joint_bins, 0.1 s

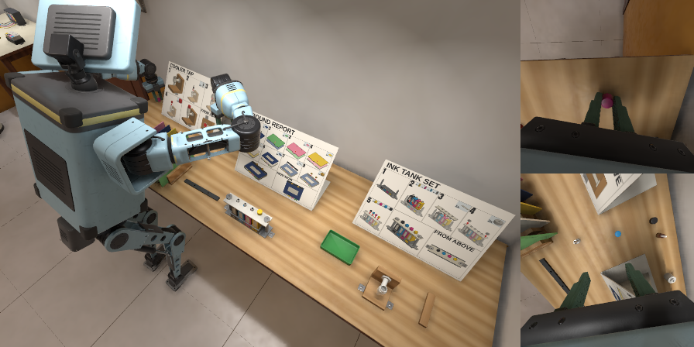R joints 109 41 -88 102 88 -91 -18, 494 -191 200, -1 0 -100, 98 -19 -1, 63. L joints 91 44 -87 51 85 -71 -96, 589 448 22, 0 0 -100, 97 -25 0, 20. Torso joints 445. Base. Camera -208 -887 1037, 51 37 -77, 58 -81 -1

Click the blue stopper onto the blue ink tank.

122 124 126 120 123 133 133 133 134 134 130 139 128 122 121 15 128 128 128 128
